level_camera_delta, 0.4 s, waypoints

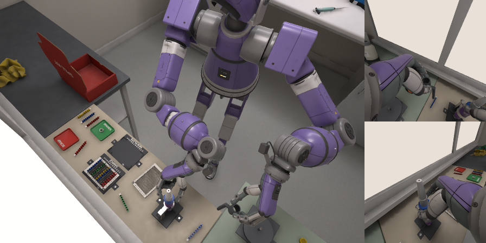R -13 766 202, -12 77 -62, -98 1 21, 25, tips 15 19 124, 15 75 125, 7 44 74, -10 40 66. L 180 659 145, -65 75 -7, -10 1 99, 21, tips 15 -29 125, 21 -65 125, 4 -65 125, -12 -60 122. Base. Camera 1737, 3 83 55, 100 -4 0

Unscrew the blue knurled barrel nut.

R500500501501529501491t500506500i500494500m499500499r500500500 L500500500500500500485t501491498i499506498m500501500r500500500
